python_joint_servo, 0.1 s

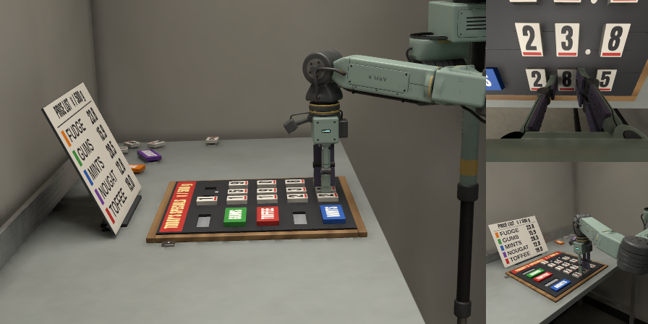R joints -99 92 79 134 81 96 -32, 516 184 36, 0 0 -100, -6 -100 0, 31. Torso joints 618. Base. Camera 742 1830 485, -3 -97 -23, -100 4 -4
arm.servo_j([-1.732, 1.611, 1.384, 2.335, 1.418, 1.676, -0.554])
arm.gripper.move(0.031)
torso.move(0.618)
base.move(0.000, 0.000, 0.000)

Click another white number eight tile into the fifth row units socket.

arm.servo_j([-1.727, 1.613, 1.382, 2.327, 1.409, 1.681, -0.552])
arm.gripper.move(0.046)
